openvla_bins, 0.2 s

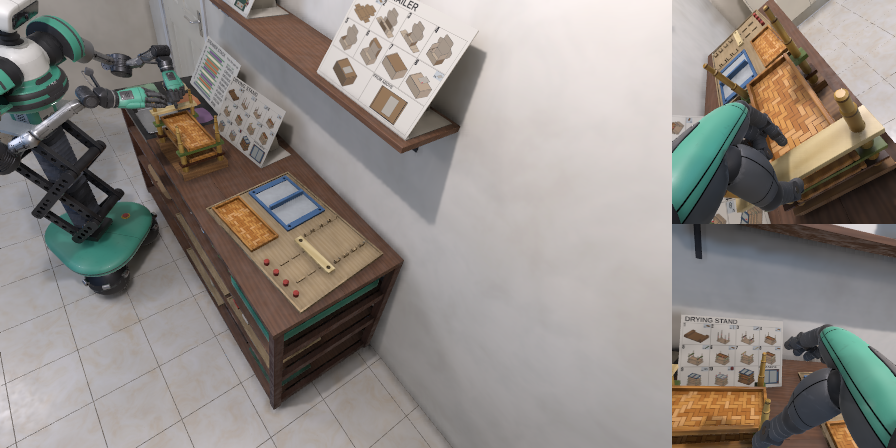R -704 -452 1413, 9 9 99, 92 -39 -5, 96, tips 15 -12 123, 21 106 124, 4 106 125, -13 107 122, -28 104 102. L -756 -562 1741, -15 70 70, -61 -62 49, 27, tips 14 -18 124, 15 -75 126, 6 -44 74, -10 -40 65, -22 -40 58. Base. Camera 1191, 12 -68 -72

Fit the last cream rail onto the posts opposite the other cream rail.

128 128 128 128 128 128 255 128 128 128 128 128 128 128 128 128 128 128 128 128 128 128 131 108 107 128 128 128 71 128 128 128 128 128 128 128 128 128 128 128 129 128 128 128 128 128 128
